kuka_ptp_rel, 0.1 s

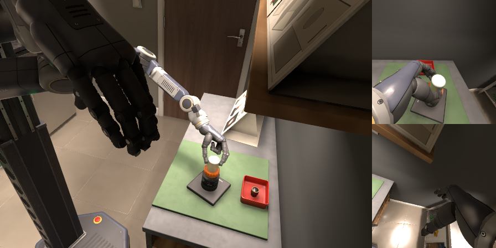R joints -41 104 38 70 -65 -110 -21, 547 -104 1421, 0 0 -100, 100 0 0, 96, tips 15 -12 123, 21 106 124, 4 106 125, -13 107 122, -28 104 102. L joints 88 63 -109 85 93 -18 24, 526 338 976, 30 -64 -71, -90 -43 0, 36, tips 16 -22 125, 23 -75 127, 6 -72 126, -10 -41 58, -21 -41 52. Torso joints 712. Base. Camera 746 -267 1592, -40 70 -59, 84 53 6

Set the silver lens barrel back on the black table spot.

R: PTP_REL {A1 0.01, A2 0.00, A3 0.01, A4 -0.05, A5 0.01, A6 0.03, A7 0.04}
L: PTP_REL {A1 -0.02, A2 -0.03, A3 0.04, A4 -0.05, A5 0.04, A6 -0.03, A7 -0.06}
L: GRIP(86.8)
L: SET_thumb({thumb_x -0.2, thumb_y 10.9, thumb_z -1.8})
L: SET_index({index_x -1.2, index_y -7.8, index_z -1.7})
L: SET_middle({middle_x -0.1, middle_y -11.5, middle_z -0.5})
L: SET_ring({ring_x -1.8, ring_y -28.5, ring_z 22.2})
L: SET_little({little_x -2.3, little_y -16.8, little_z 23.5})
